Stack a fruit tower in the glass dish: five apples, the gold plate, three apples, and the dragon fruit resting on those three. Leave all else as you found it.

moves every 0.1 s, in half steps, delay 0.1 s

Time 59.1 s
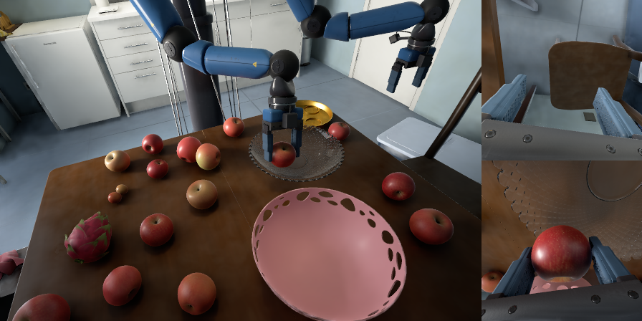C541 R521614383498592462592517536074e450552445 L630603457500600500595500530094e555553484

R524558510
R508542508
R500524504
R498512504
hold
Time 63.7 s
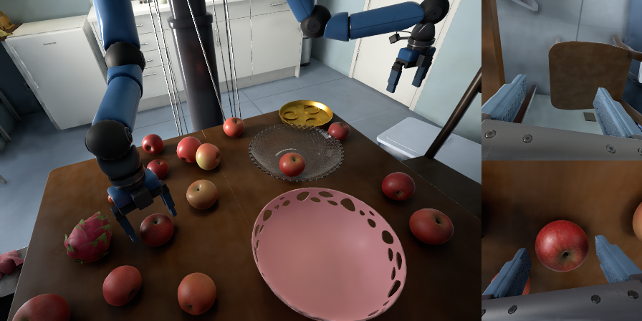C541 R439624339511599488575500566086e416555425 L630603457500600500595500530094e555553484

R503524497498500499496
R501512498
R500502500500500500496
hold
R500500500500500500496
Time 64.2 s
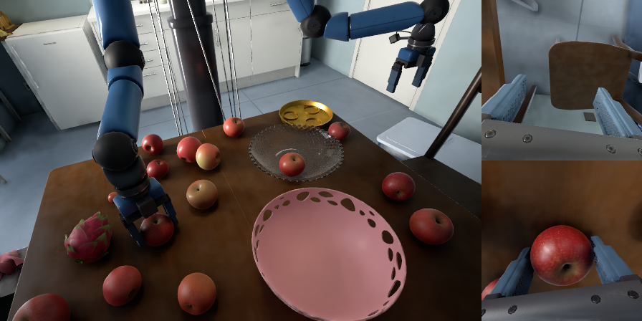C541 R439629339512599487575500566078e416554423 L630603457500600500595500530094e555553484

hold
R500500500500500500495
hold
R502482501500500500495
R505458504
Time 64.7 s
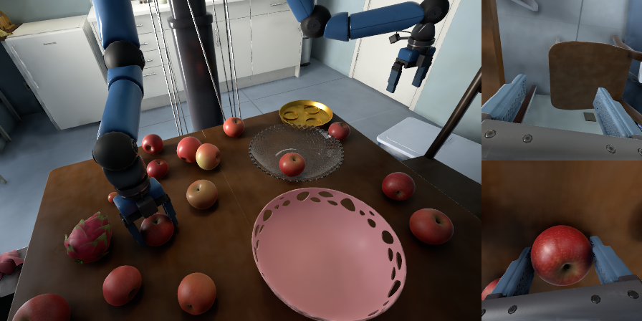C541 R439628339511599488575500566076e416554422 L630603457500600500595500530094e555553484

R517438516501496503500
R534430532503492503500
R531448528501492503500
R513478514
hold
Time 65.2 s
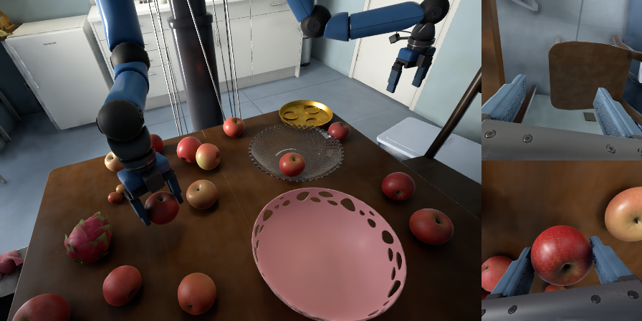C541 R445614344510599488572501569076e418556427 L630603457500600500595500530094e555553484

hold
hold
hold
R509476508
R521458518499498502500
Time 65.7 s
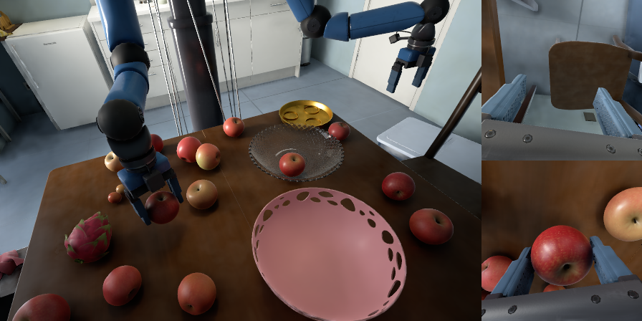C541 R445614344510599489572500569076e418556428 L630603456500600500595500530094e555553484

R541462537501494503500
R562474554505490504500
R571484563504488506500
R576490567503486508500
R577496570503484508500
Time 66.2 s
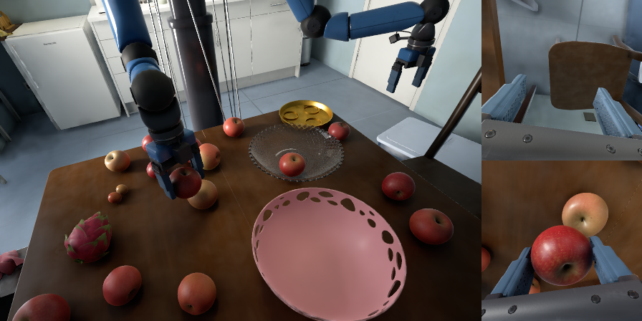C541 R460606357507599491566502575076e422558433 L630603457500600500595500530094e555553484

R575498569504484506500
R573500568502486505500
R576502567502486505500
R576504567504484506500
R576502567503484508500
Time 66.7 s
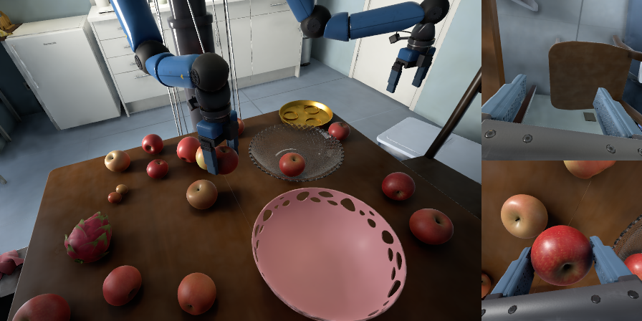C541 R482606376501600494554504584076e430559440 L630603457500600500595500530094e555553484

R574504566501486507500
R574506566501486507500
R574512566501484507500
R573520564502484505500
R565538558502486505500
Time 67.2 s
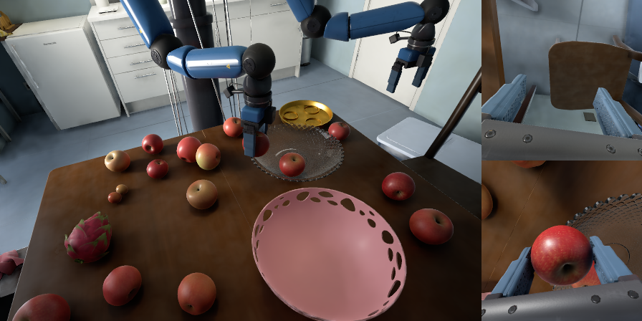C541 R503609394494600495540507591076e440556443 L630603457500600500595500530094e555553484

R557550550500486506500
R538554533500490504500
R517552516502494501500
R504540506
R500524500
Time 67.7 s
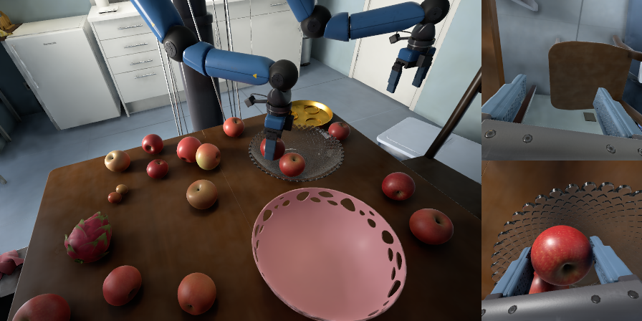C541 R514623404490599495531507595076e450552445 L630603457500600500595500530094e555553484

R500508500498500499500
R500500500
hold
hold
hold
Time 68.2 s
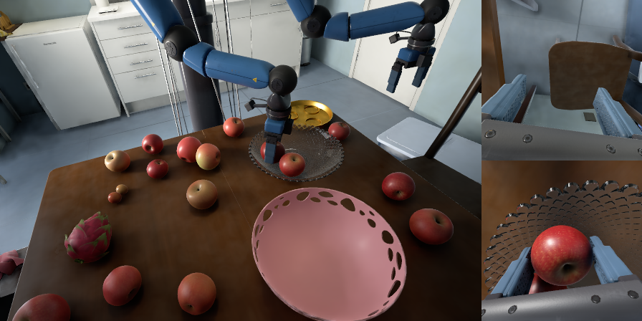C541 R514626404490599495531508595076e451552445 L630603457500600500595500530094e555553484

R500498500500500500518
hold
hold
hold
hold
hold
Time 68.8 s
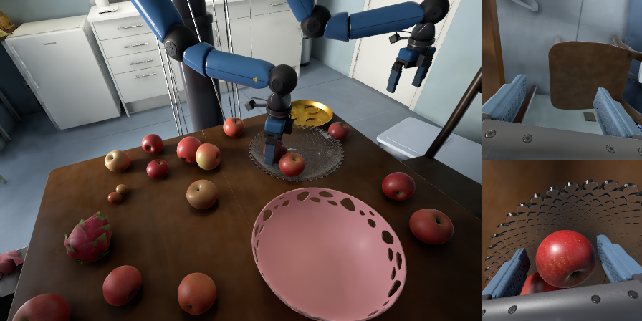C541 R514625404490599495531508595094e451552445 L630603457500600500595500530094e555553484

R497496501
R491476501
R480454502502498501500
R449450502502494501500
R419456502502492501500
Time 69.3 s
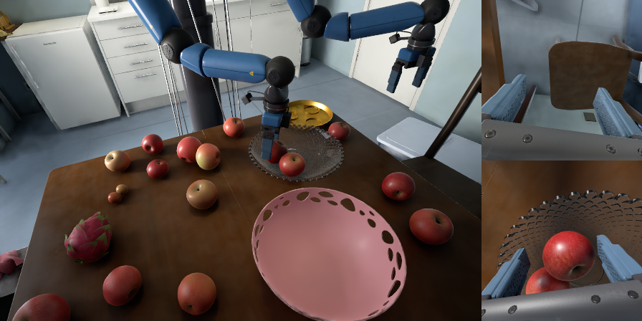C541 R511618404491599495530508595094e448553446 L630603457500600500595500530094e555553484

R402468502501490503500
R393478500503486503500
R391486501503486503500
R393490502503486503500
R392492504503486503500
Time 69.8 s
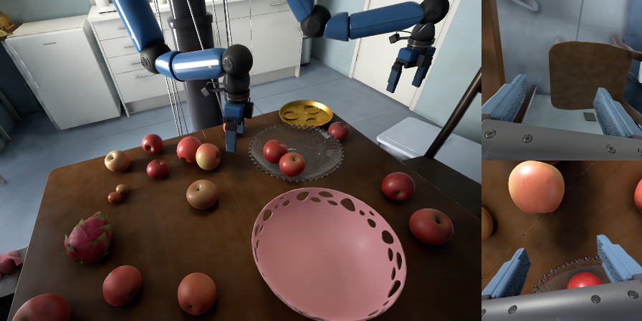C541 R483611405490599496519506598094e428563454 L630603457500600500595500530094e555553484

R390494503503486503500
R391496501502486505500
R393498500502486505500
R393498502502486505500
R391496501503486503500
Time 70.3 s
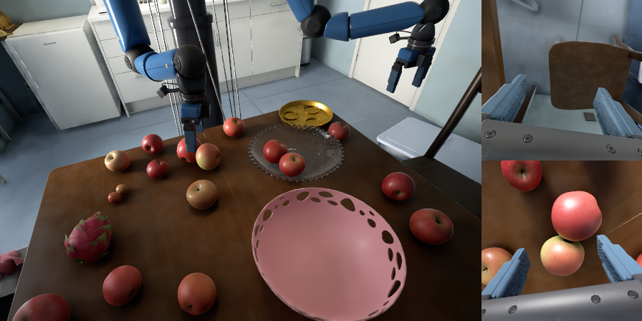C541 R453610405488599497505504600094e410567465 L630603457500600500595500530094e555553484

R391496501503486503500
R393498502500486504500
R393500500500486504500
R392500500502486505500
R392500500502486505500
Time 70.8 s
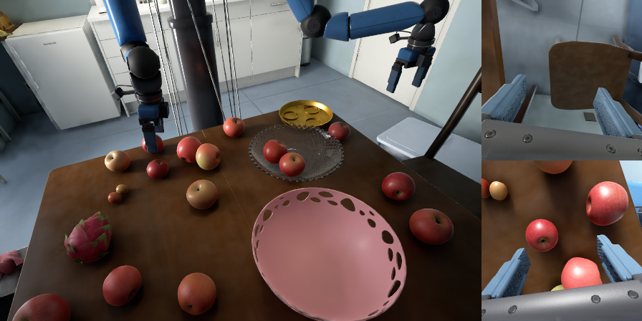C541 R423609406486599497492502600094e402566479 L630603457500600500595500530094e555553484

R393502500500488504500
R398506500500490504500
R405510499500490504500
R431520499
R457528499
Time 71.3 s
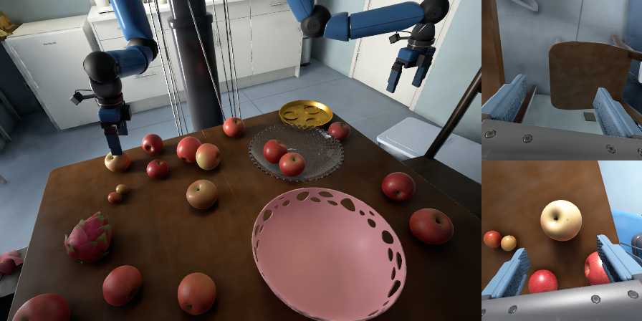C541 R396611406484599497481500598094e406565487 L630603457500600500595500530094e555553484

R479520498
hold
hold
hold
R496524498500498500495
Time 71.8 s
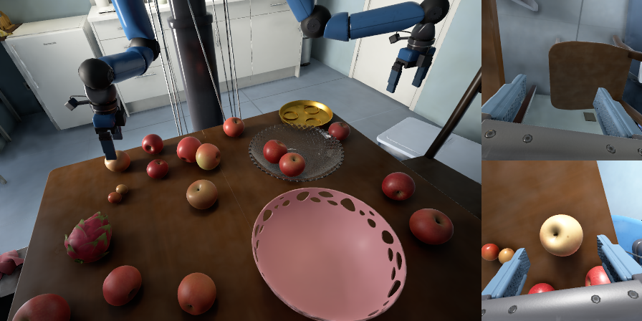C541 R392614406483598497481500598094e408565487 L630603457500600500595500530094e555553484

R491548496
R488554497
R491550496
R493540497500500500495
R494526498
